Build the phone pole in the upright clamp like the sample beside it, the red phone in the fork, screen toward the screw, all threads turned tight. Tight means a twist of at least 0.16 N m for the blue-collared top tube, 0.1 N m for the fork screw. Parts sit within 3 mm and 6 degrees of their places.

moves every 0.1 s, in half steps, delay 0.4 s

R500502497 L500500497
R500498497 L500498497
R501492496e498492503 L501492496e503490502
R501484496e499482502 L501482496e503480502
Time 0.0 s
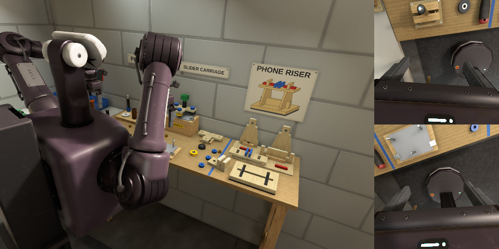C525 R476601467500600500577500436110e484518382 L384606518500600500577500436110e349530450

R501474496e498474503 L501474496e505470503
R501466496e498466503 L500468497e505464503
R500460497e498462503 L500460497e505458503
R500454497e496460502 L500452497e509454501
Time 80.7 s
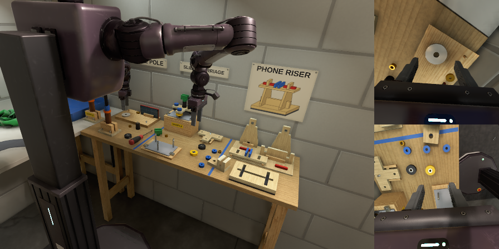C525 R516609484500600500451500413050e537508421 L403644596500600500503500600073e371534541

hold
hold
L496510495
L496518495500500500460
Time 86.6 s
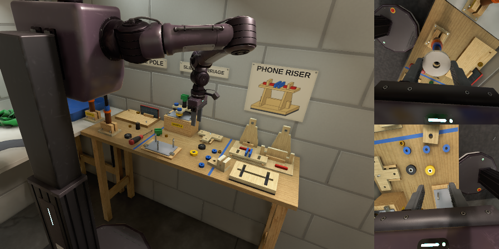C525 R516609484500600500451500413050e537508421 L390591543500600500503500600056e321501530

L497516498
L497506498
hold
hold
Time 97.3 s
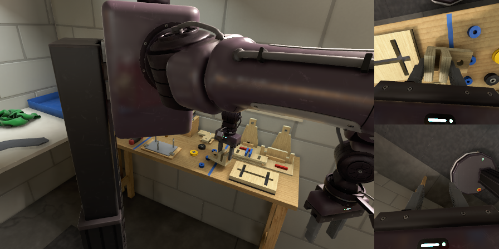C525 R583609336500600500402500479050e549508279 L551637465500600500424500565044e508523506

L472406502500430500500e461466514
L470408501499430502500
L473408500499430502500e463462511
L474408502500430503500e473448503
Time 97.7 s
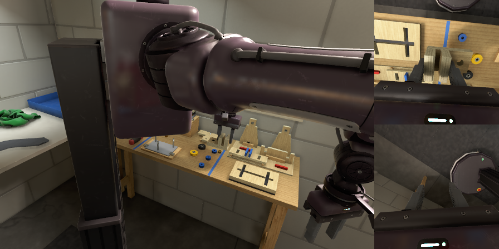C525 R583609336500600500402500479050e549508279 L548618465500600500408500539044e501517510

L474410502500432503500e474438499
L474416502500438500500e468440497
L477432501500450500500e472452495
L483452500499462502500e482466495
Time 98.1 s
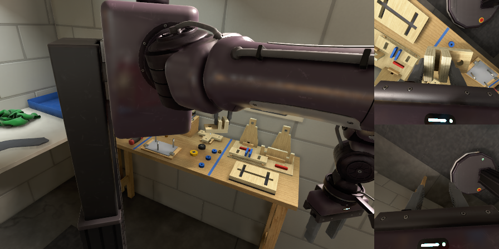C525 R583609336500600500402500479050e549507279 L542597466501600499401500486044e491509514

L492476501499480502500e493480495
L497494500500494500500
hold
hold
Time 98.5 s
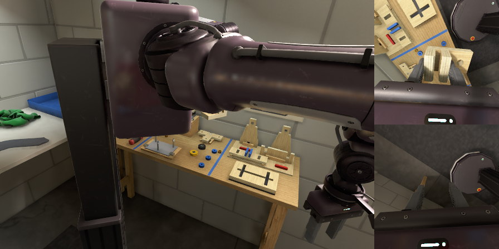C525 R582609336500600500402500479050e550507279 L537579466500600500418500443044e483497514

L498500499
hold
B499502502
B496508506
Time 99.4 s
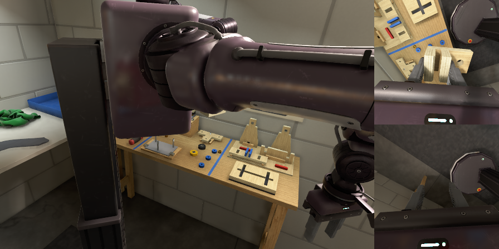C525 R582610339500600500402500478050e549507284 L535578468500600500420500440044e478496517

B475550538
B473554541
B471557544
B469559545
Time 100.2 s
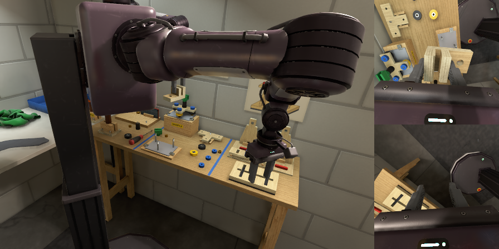C525 R557609396500600500409500458050e535507337 L484578512500600500434500425044e414496549

B473552540
B475547536
B478541532
B482534527
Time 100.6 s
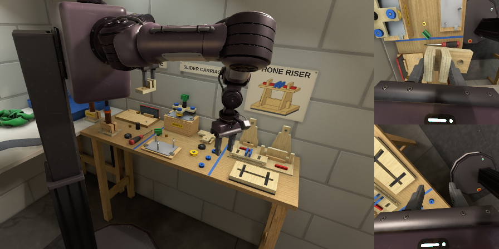C525 R533609431500600499416500446050e521507368 L445579536501600499445500416044e372496561

B487528521
B492521515
B496512509
hold
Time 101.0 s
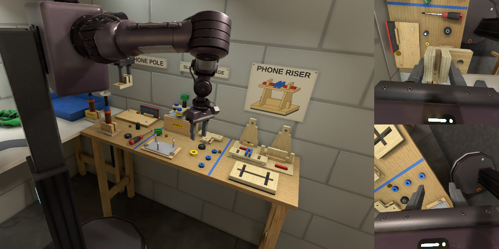C525 R512609453500600500422500437050e508507389 L413578548501600500454500411044e341495566

hold
hold
hold
hold
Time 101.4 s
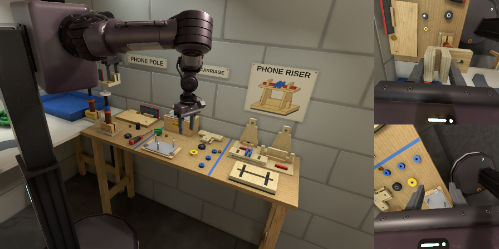C525 R504609462500600500425500434050e504507396 L401578553501600500458500409044e331495567

hold
hold
hold
hold
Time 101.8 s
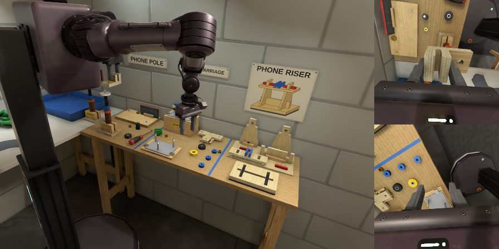C525 R506609461500600500425500434050e504507396 L403578552500600500458500409044e331496567

R500502497
hold
L498500499
L501502498500502500500
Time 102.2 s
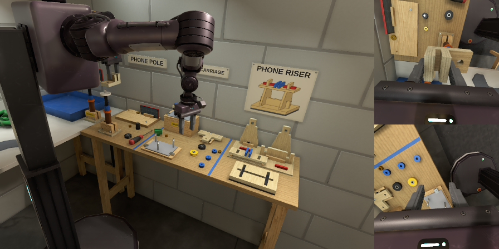C525 R505609462500600500425500434050e504507396 L402578553500600500458500409044e331496567

L501502498
hold
L498500499
hold
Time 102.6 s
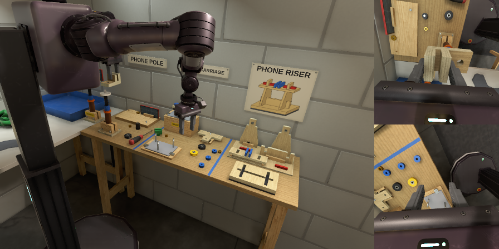C525 R505609462500600500425500434050e504507396 L402578553500600500458500409044e331496568

hold
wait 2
L498502496
hold
hold
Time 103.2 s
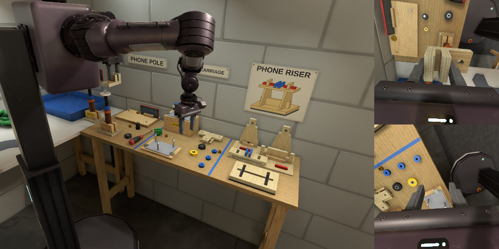C525 R505609462500600500425500434050e504507396 L403578553500600500457500410044e332495568

L480510508
L465520515
L465522515
L476520510
L488518504
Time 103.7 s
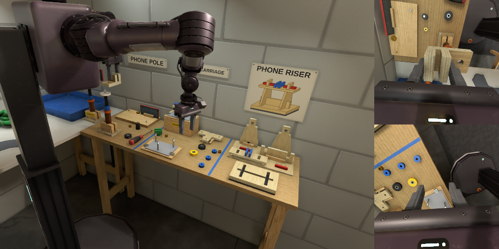C525 R505609462500600500425500434050e504507396 L402578553500600500457500410044e332495568

L497518500
L500520500
L500524497
L498526499502498501500
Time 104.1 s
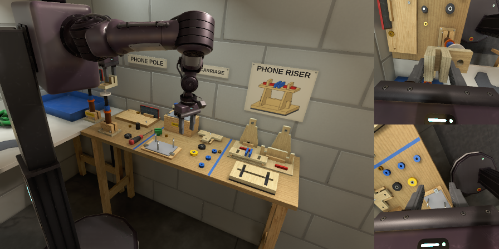C525 R505609462500600500425500434050e504507396 L396583556500600500457500410044e325500566

L497522498
L498512499
L498504499
hold
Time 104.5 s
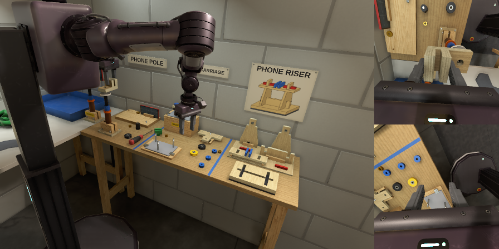C525 R505609462500600500425500434050e504507396 L396588556500600500458500409044e326502567

hold
L497502498500500500514
hold
hold
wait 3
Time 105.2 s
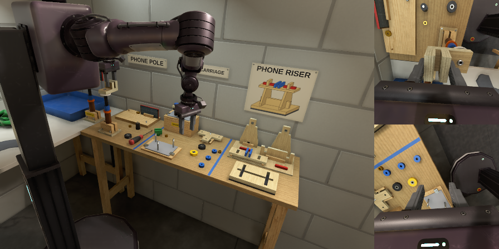C525 R505609462500600500425500434050e504507396 L396590556500600500458500409044e326502567

L498488499
L498466499
L506450509500490497500
L515448528497472493500e493482493
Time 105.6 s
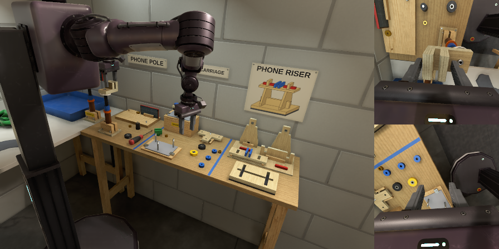C525 R505609462500600500425500434050e504507396 L396590556500600500458500409058e326502567

L527462553497448490484
L538484578498424486500
L541516588499416484464
L539546584503420485500
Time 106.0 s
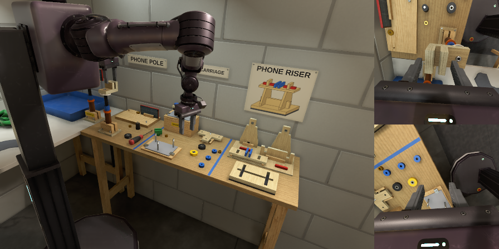C525 R505609462500600500425500434050e504507396 L397583557501600500461500408058e325501566

L535566576505428486475e525510513
L533572572506432487500
L531576568508434489500
L529580567510438490500e545530519
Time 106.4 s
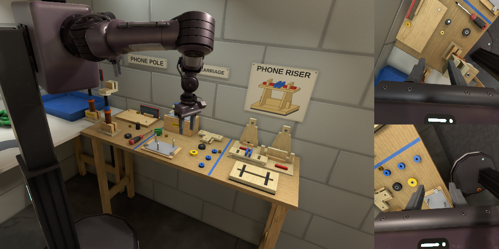C525 R505609462500600500425500434050e504507396 L405579572510599501511499401039e325501566

L525586559509446491500e551532518
L517596541507458493500
L513602531508468496500e545546512
L510604527507474497500
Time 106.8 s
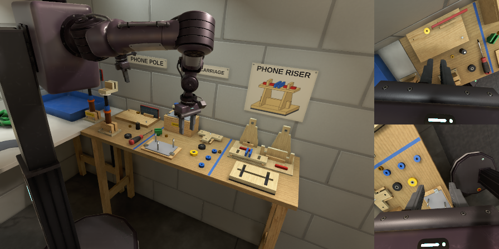C525 R505609462500600500425500434050e504507396 L413594589516598511560499420014e332504570

L506604519504480498500
L505606511504488498500
L503598507504494498500
L500578503e538538498
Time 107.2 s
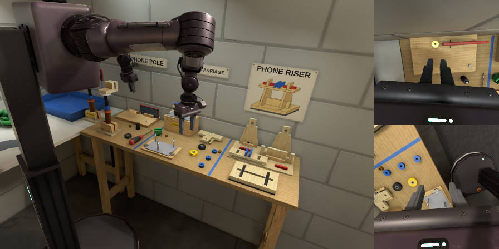C525 R505609462500600500425500434050e504507396 L418617600514596523585500448014e345516573

L502558504e538526498
L506542512e529526496
L509534516e519532494
L507532517e517530493
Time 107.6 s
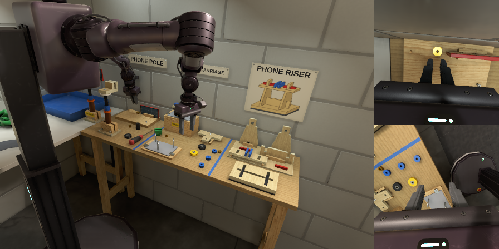C525 R505609462500600500425500434050e504507396 L419639604513596526590500456014e353526573

L505524513500500500500
hold
hold
hold
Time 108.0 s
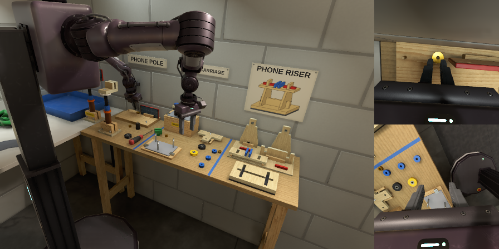C525 R505609462500600500425500434050e504507396 L421647606513596526589500455014e357530572

hold
L500502500500500500515
L502502501500500500529
L503502500
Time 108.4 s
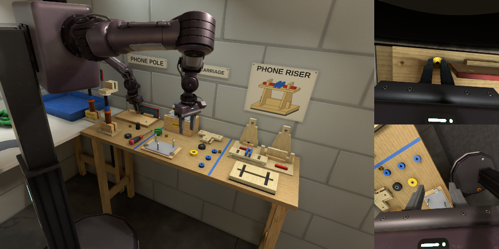C525 R505609462500600500425500434050e504507396 L422650608513596526589500455014e359533572

L501502498
hold
hold
hold
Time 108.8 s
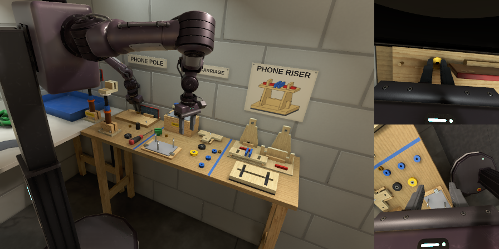C525 R505609462500600500425500434050e504507396 L422650608513596526589500455014e360533572

hold
hold
hold
L498506499500500500497
